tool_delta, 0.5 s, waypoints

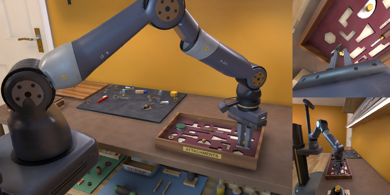R 289 489 777, 0 100 0, -54 0 84, 17. Base. Camera 515, -2 38 92, 100 6 0

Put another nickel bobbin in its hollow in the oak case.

R499506474500500500501 B500500500
